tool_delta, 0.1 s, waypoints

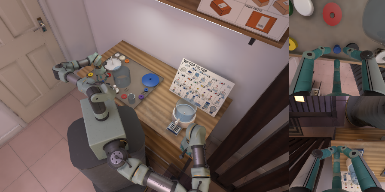R 223 1029 364, 0 100 0, -35 0 94, 0, tips 0 -8 147, 6 3 148, -7 4 148. L -384 1215 1067, 0 100 0, 100 0 -1, 37, tips 0 27 146, 23 -13 147, -23 -13 147. Base. Camera 1268, -1 81 59, 100 2 0

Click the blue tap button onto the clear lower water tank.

R500501500500500500500t500505497i492496496m508496496 L500500524500501500499t500500500i500500500m499500500 B500499500
